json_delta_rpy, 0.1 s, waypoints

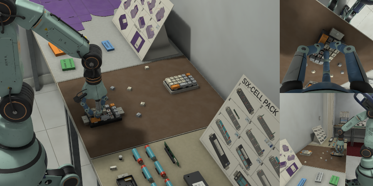R 250 -70 46, 1 -1 -100, 2 100 -1, 19, tips 0 -16 146, 16 9 147, -16 9 147. Base. Camera -119 -1418 1199, 30 74 -61, 93 -37 1

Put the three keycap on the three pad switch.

{"arm": {"rotation": {"roll": 0.3, "pitch": 0.0, "yaw": -0.8}, "grip": 0.17, "thumb": {"thumb_x": 0.0, "thumb_y": -2.7, "thumb_z": 0.2}, "index": {"index_x": 2.2, "index_y": 1.7, "index_z": 0.1}, "middle": {"middle_x": -2.2, "middle_y": 1.7, "middle_z": 0.1}}, "base": {"forward": -0.5, "left": 0.0, "turn_left": 0.0}}
